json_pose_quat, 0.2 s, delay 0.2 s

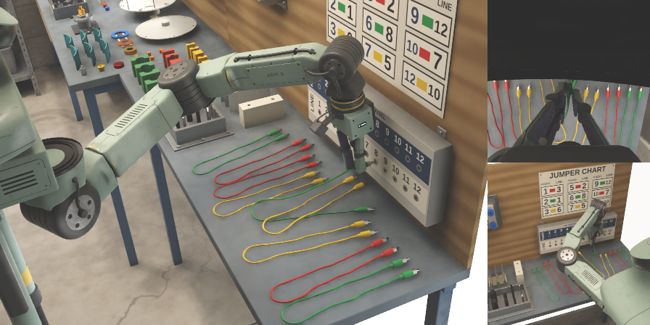R 801 -144 123, 16 -1 -99, -6 -100 0, 11. Base. Camera 177 -955 829, 34 75 -56, 88 -46 -9
{"arm": {"position": [0.801, -0.144, 0.123], "rotation": [0.002, 0.996, -0.029, 0.083], "gripper": 0.011}, "base": [0.000, 0.000, 0.000]}

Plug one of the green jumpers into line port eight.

{"arm": {"position": [0.813, -0.146, 0.122], "rotation": [0.001, 0.995, -0.029, 0.091], "gripper": 0.000}}
